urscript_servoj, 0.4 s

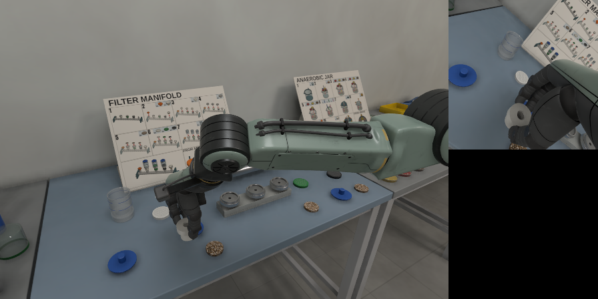R joints -40 24 70 -33 -77 65, 615 322 88, 0 0 -100, 93 -38 0, 35, tips 19 27 148, 31 82 150, 8 81 149, -13 49 72. Torso joints 773. Camera 293 628 473, 53 -73 -43, -81 -58 0
servoj([-0.7029, 0.4159, 1.2256, -0.5784, -1.3463, 1.1369])
rq_move(177)
set_thumb([0.019, 0.027, 0.148])
set_index([0.031, 0.082, 0.150])
set_middle([0.008, 0.081, 0.149])
set_ring([-0.013, 0.049, 0.072])
set_torso([0.773])

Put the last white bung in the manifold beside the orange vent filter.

servoj([-0.5667, 0.3753, 1.4331, -0.5224, -1.4245, 0.9449])
rq_move(210)
set_thumb([0.022, 0.056, 0.140])
set_index([0.029, 0.065, 0.145])
set_middle([0.008, 0.069, 0.144])
set_ring([-0.013, 0.050, 0.068])
